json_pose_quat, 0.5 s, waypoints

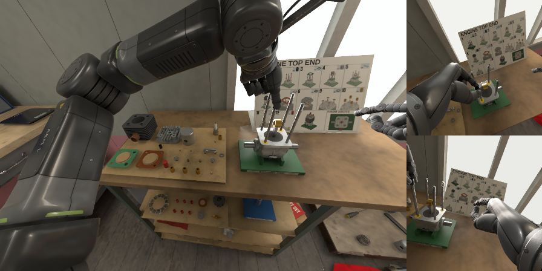R 529 -193 180, 29 49 -82, 92 9 38, 0, tips 33 78 94, 29 110 121, 5 40 64, -10 38 59, -22 37 55. L 527 17 241, 12 -40 -91, -96 -29 0, 1, tips 18 -34 125, 18 -55 126, 6 -45 62, -10 -43 55, -22 -42 51. Base. Head 25 30. Camera 170 37 408, 68 37 -64, 41 -91 -8
{"right": {"position": [0.529, -0.193, 0.180], "rotation": [0.044, -0.607, -0.737, -0.294], "gripper": 0.000, "thumb": [0.033, 0.078, 0.094], "index": [0.029, 0.110, 0.121], "middle": [0.005, 0.040, 0.064], "ring": [-0.010, 0.038, 0.059], "little": [-0.022, 0.037, 0.055]}, "left": {"position": [0.527, 0.017, 0.241], "rotation": [0.130, 0.784, -0.582, 0.173], "gripper": 0.001, "thumb": [0.018, -0.034, 0.125], "index": [0.018, -0.055, 0.126], "middle": [0.006, -0.045, 0.062], "ring": [-0.010, -0.043, 0.055], "little": [-0.022, -0.042, 0.051]}, "base": [0.000, 0.000, 0.000], "head": [0.435, 0.525]}

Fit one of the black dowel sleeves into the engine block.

{"right": {"position": [0.528, -0.193, 0.180], "rotation": [0.043, -0.607, -0.737, -0.293], "thumb": [0.032, 0.078, 0.094], "ring": [-0.010, 0.037, 0.059]}, "left": {"position": [0.526, 0.017, 0.214], "gripper": 0.000, "thumb": [0.018, -0.047, 0.121], "index": [0.018, -0.041, 0.121], "middle": [0.006, -0.044, 0.063], "ring": [-0.010, -0.043, 0.056]}}
